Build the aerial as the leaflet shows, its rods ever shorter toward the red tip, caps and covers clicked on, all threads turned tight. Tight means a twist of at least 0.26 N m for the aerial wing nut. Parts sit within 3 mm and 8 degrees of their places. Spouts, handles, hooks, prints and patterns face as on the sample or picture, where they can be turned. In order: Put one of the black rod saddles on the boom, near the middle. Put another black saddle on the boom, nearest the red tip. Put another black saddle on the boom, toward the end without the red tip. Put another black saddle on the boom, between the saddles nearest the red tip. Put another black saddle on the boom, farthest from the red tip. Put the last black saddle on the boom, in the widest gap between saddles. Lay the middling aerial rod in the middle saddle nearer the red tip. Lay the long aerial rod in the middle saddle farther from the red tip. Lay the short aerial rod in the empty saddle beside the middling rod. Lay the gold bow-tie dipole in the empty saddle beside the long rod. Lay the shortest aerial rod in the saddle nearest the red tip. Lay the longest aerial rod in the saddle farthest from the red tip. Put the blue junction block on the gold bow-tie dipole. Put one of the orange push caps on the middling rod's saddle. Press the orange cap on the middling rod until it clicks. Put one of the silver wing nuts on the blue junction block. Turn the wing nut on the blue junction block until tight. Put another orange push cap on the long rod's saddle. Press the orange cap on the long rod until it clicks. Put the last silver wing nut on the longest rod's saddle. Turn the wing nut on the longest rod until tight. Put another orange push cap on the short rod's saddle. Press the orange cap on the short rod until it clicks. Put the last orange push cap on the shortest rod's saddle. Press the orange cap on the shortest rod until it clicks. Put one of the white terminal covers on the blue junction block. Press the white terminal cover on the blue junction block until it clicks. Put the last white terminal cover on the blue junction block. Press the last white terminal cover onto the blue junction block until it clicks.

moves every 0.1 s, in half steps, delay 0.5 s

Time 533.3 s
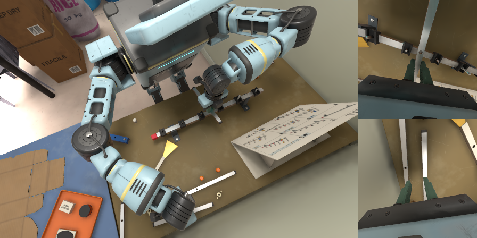C565 R488676236500600501454499589032e428610283 L520663331500600501589499545014e585597367

R498502499500500500500
R500500500
hold
hold
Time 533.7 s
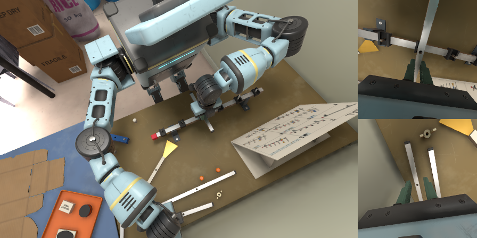C565 R480681227500600501471499596032e428614282 L517664326500600500592500539014e583597365

L500500500
L501504498
L501512498502500501500
L500516500
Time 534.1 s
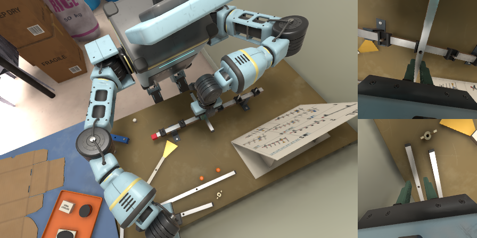C565 R480681227500600501471499596032e428614282 L517664326500600500592500540014e583597365

L500516500
L500514500
L500512500
L500512500
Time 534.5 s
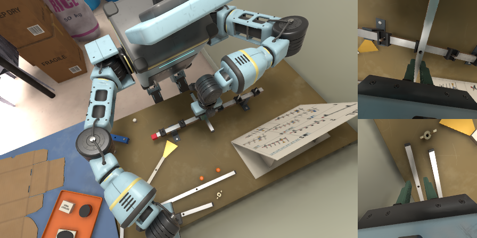C565 R480681227500600501471499596032e428614282 L517665326500600501592500540014e583598365

L500514500
L500516500
L500516500
L500514500
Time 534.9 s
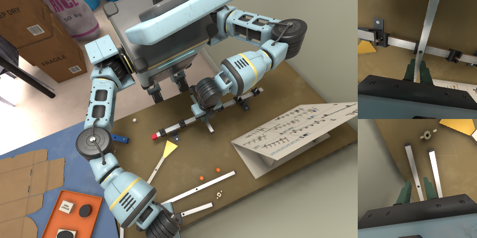C565 R480681227500600501471499596032e428614282 L517668326500600501592500540014e583600364

L500512500
hold
L500502500
hold
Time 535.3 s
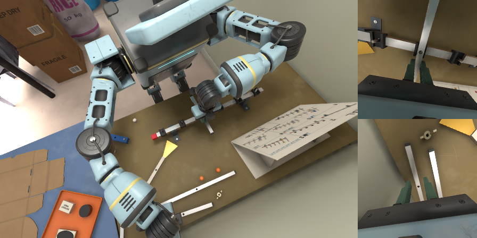C565 R480681227500600501471499596032e428614282 L517672326500600501592500540014e583602363

hold
L500504500500500500511
hold
L500502500
Le499490502
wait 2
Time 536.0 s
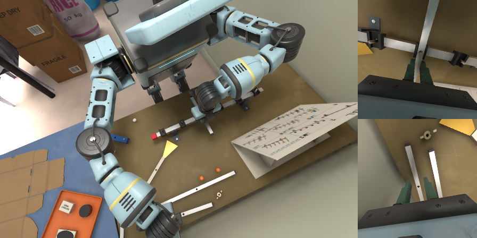C565 R480681227500600501471499596032e428614282 L517673326500600501592500540014e583603363

hold
hold
hold
hold
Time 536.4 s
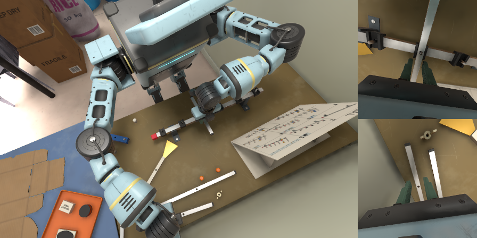C565 R480681227500600501471499596032e428614282 L517673326500600501592500540025e583602363

hold
R505518496491500499493
R511536495483500496500e485504497
R508544498486500495500e487504498
R506540499491500496500e491510499
R503534499
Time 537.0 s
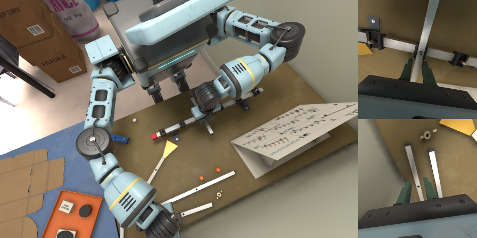C565 R480681227500600501471499596032e428614282 L517673326500600501592500540025e583602363

R503526499
R501514498
hold
hold
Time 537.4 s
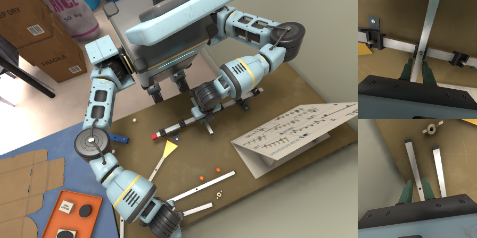C565 R481689227502600492471508595025e425616282 L517673326500600501592500540025e583602363

R500500500500500500475
hold
hold
hold
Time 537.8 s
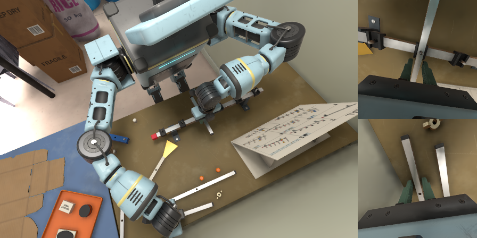C565 R482693226503600491471509595025e426618282 L517673326500600501592500540025e583602363

hold
hold
R500474500500498500500 L505478506500496500500
R504448505500496500500 L514456515500490500500
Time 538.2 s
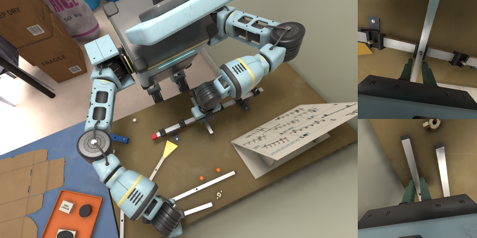C565 R482693226503600491471509595014e426618282 L517673326500600501592500540025e583602363

R526438523500484500500 L537456535500480500500
R549448546502472501500 L558468554501472498507
R561458559502466501500 L570478565500468500500e561482574
R562466565502464501500 L573484570500466500500e563486585
R559472570502464501500 L573490570500464500500e560490592
R556474575503464499500 L573494570501464498500
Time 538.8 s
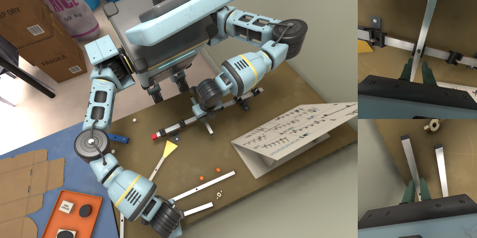C565 R482686227503600491468509594014e425613282 L519667328500600501590500545025e587598368

R554474576501466498500 L572496569501466498500
R553478578502466501500e523480506 L572498569500466500500
R550480578502464501500e527480506 L573500570502464501500
R548480579502464501500e522482508 L575502571503466499500
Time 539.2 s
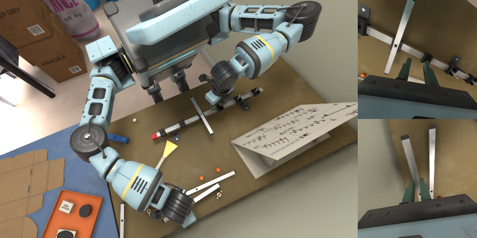C565 R497677242505600493442508581014e428608283 L536663344500600500573500568032e600595386

R545484582502466501500e527488506 L572504571501466498500
R545478582500466500500e530482509 L572504569501466498500
R543486585502464501500 L573510570501466498500
R542486584502464501500 L573512570500464500500
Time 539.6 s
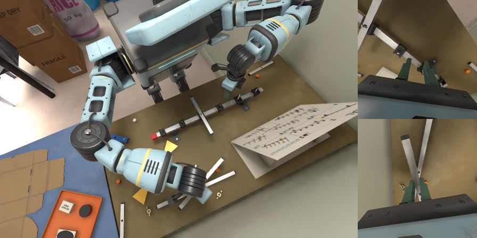C565 R507672257506600495425508565014e433604284 L550662358499600500556500583032e611598410

R539484585502466501500 L573512570500464500500
R538484587502466501500 L573512570501466498500
R536486588502464501500 L572516569501466498500
R535488587500464500500 L572518569501464498500
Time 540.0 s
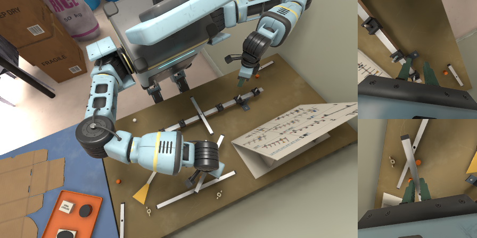C565 R518668278507600497408507539014e439601286 L568663375500600501529499596032e614607437

R534490589500466500500e542488519 L572520569501466498500
R531492589502466501500e547488523 L572522569501466498500
R530492591502466501500 L571526566500466500500
R528494590500464500500 L570528565500466500500
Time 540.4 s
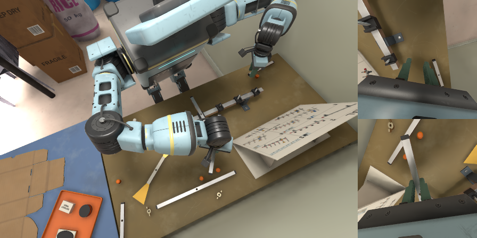C565 R525665294506600500402506517014e447599288 L582666388499600500506500600032e607620464

R525498587499466502500 L565532561501466498500e454522546
R524502582501468503500 L559534555501470498500e463518533
R519508564502474501500 L543532539501476498500e474510523
R511514544500482500500 L526528525501482498500e484506513
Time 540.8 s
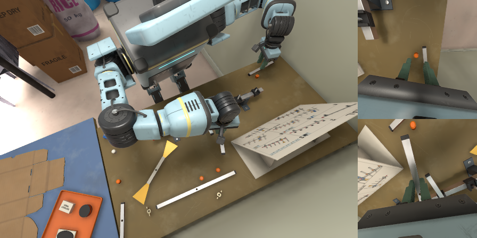C565 R532662313506600501401506491014e457597293 L598670403499600501479499598032e595629481

R504510522501490498500 L512516511
L505506503500498500500
hold
hold
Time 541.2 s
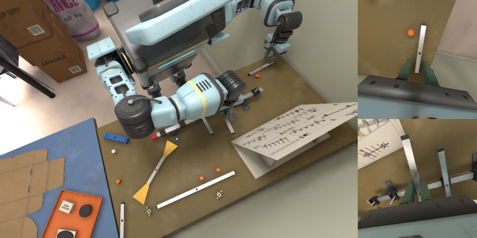C565 R538662332504600502406505466014e467597299 L611678416499600501457499590032e587632489

R500506500498500506500
R501512498495502511500
R501514498494502508500
R500512500
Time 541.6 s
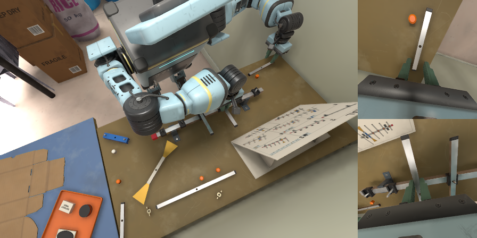C565 R539664336505600503408506460014e469598300 L614681419499600501452499587032e586633490

R500512500
R500512500
R500514500
R499516502
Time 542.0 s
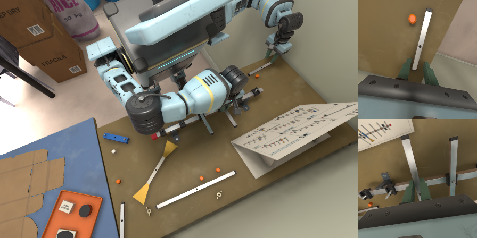C565 R539666336500600501408500461014e472598302 L614681419499600501452499588032e586633490

R499516502
R500516500
R500514500
R500508500
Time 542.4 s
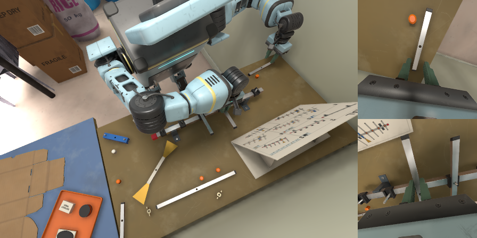C565 R539668336499600500408500461014e472600301 L614681419499600501452499588032e586633490

R500504500
hold
hold
R500502500500500500511
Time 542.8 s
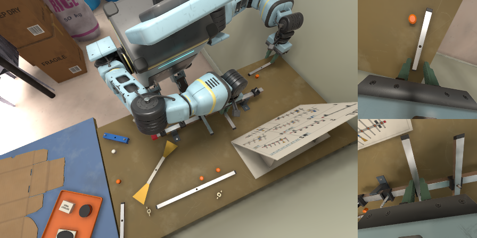C565 R539672336499600500408500461014e473602301 L614681419499600501452499588032e586633490

hold
hold
hold
hold
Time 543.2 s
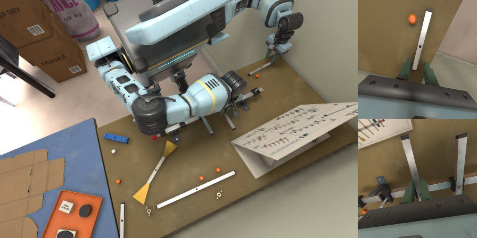C565 R539673336499600501408500461014e473602301 L614681419499600501452499588032e586633490

hold
L498518499
L498536499
L499544502
L499542502e497506501
L500534500
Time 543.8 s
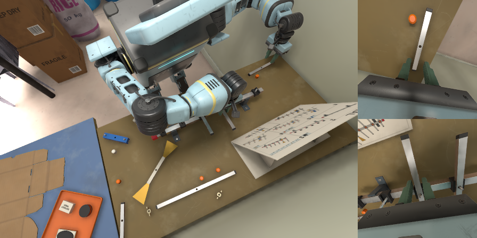C565 R539673336499600501408500461025e473602301 L614681419499600501452499588032e586633490

L500524500
L500514500
hold
hold
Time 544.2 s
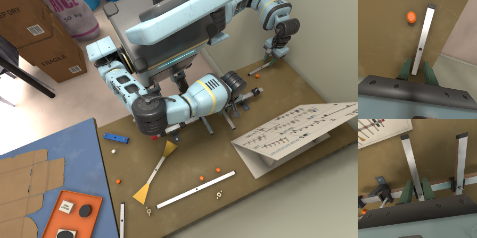C565 R539673336499600501408500461025e473602301 L613690419499600501452499588032e585633490

hold
L500498500500500500468
hold
hold
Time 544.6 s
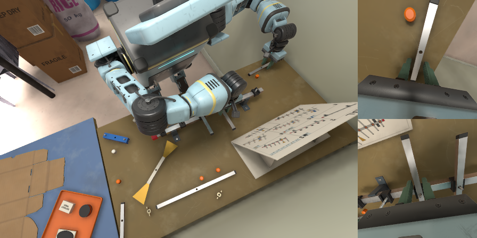C565 R539673336499600501408500461025e473602301 L613693419499600501452499588032e586633490

hold
hold
hold
hold
hold
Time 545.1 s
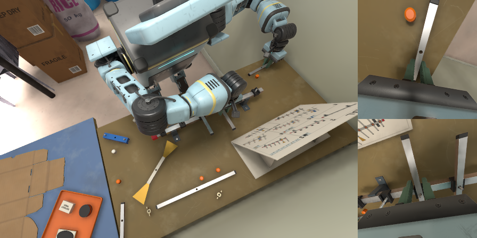C565 R539673336499600501408500461025e473602301 L613693419499600501452499588014e586633490

R493476495 L498474499
R482452488 L495446494500504500500
R455446469 L479436471500514500500e520498482
R430456454 L462440442500524500500e540494462
R416464442 L451444427500530500500
R413470440e402478462 L443450424500530500500
R413472440e401482468 L438454424500530500500
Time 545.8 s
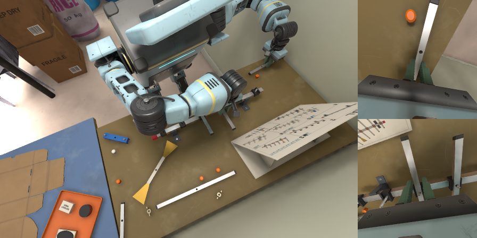C565 R537668335500600500408500461025e470599300 L613687418499600501453499588014e586632490

R411472442e399488474 L438456424500530500500
R411474442e397492480 L437462423500532500500
R412478442 L434466423499532502500
R411478439 L431466424499530502500
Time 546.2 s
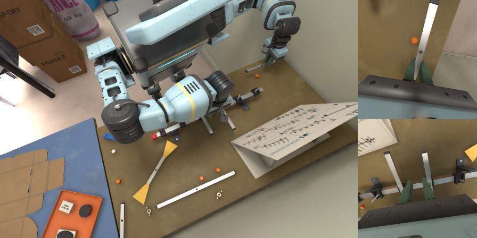C565 R520659323500600500408500461025e451594291 L603675404500600501472499596014e596628480

R411480439 L428468424501530503500
R410480440e397510505 L427472426500530500500
R410480440e402508512 L427474426500530500500
R410482440e405512518 L424476426499530502500e503446383
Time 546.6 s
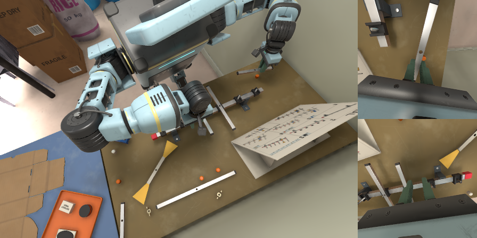C565 R501654311500600500408500461025e428592287 L589666387500600501495499600014e608618461

R410484440e410518521 L423478428499530502500e491450382
R411486439e415520524 L422482430500530500500e481456383
R411488439e422522529 L419484430500530500500e472464381
R413492443e430524527 L417486431499532502500e463470387
